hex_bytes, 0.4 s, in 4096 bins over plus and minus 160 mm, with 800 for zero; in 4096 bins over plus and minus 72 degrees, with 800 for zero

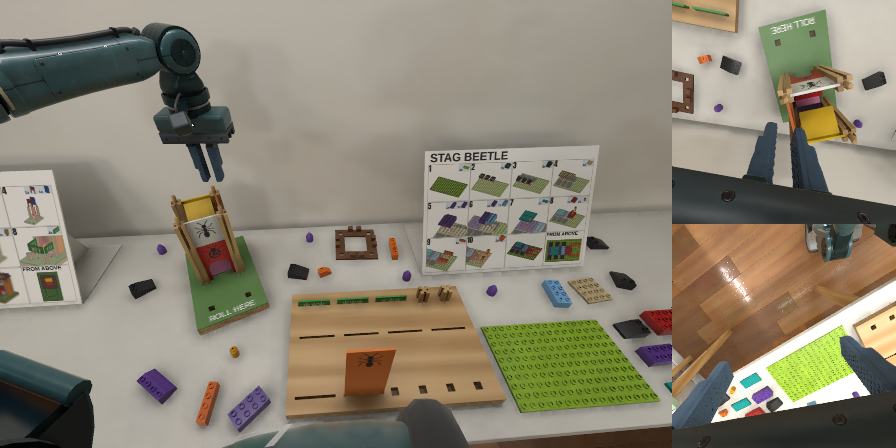R 439 303 44, 0 100 1, -96 -1 27, 110. L -237 300 485, 1 100 0, -100 1 -1, 16. Base. Camera 584, 0 66 75, 100 0 0

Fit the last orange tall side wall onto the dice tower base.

80080080080080080000099D64E6097F47FDB6BDB2800800800
